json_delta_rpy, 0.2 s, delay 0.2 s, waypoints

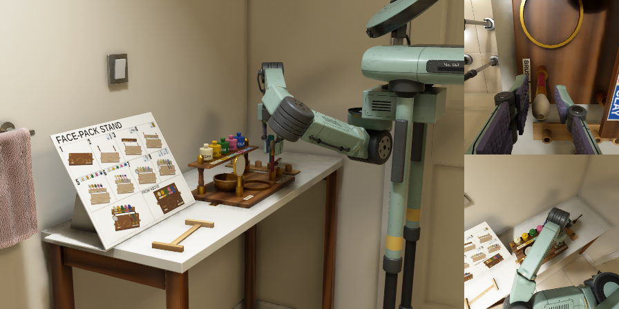R 536 17 924, -1 -2 -100, 100 -2 -1, 32. Base. Camera -208 1742 1324, 45 -87 -22, -89 -46 0

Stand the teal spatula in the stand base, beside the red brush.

{"arm": {"position": {"x": 0.1, "y": 0.0, "z": 24.9}}, "base": {"forward": -0.1, "left": 0.2, "turn_left": 0.0}}
